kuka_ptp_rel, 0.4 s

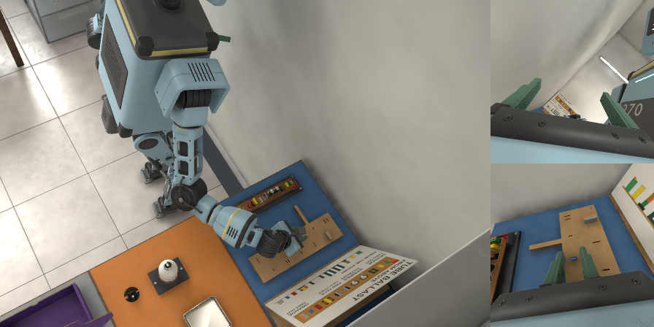R joints -6 32 55 80 -101 71 -67, 292 -675 848, 76 12 -64, 16 -99 1, 28. L joints -23 9 -6 127 -50 54 -74, 253 93 1030, 45 -75 49, -83 -14 54, 110. Torso joints 497. Base. Camera -294 -1039 2464, 28 38 -88, 92 -38 13

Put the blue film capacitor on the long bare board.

R: PTP_REL {A1 0.41, A2 0.08, A3 -0.72, A4 -1.51, A5 -0.04, A6 -0.40, A7 -0.87}
